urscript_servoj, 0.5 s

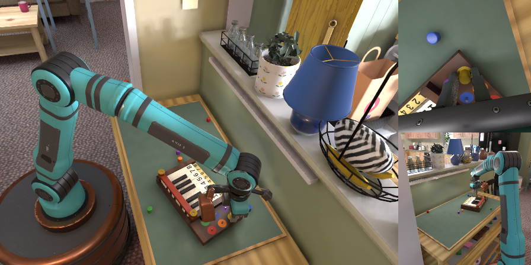R joints 0 17 95 0 68 156, 802 2 46, -1 0 -100, 41 -91 0, 24. Camera 805 -502 863, -19 70 -68, 95 31 5
servoj([-0.0044, 0.2934, 1.6663, -0.0043, 1.1880, 2.7283])
rq_move(199)

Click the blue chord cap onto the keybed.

servoj([-0.0107, 0.2864, 1.6177, -0.0023, 1.2421, 2.6068])
